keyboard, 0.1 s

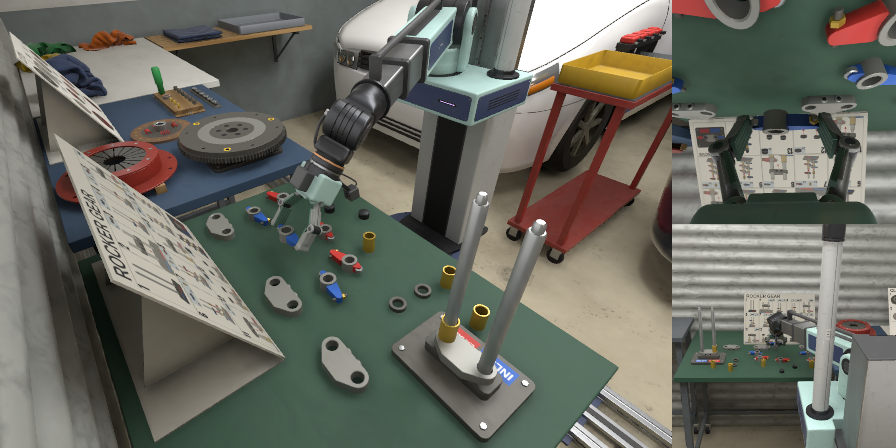R -95 439 552, -49 80 -35, 58 0 -81, 78. Camera 1264, -1 60 80, 100 2 0

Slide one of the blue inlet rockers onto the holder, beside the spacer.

> d10 r17 s13 x10
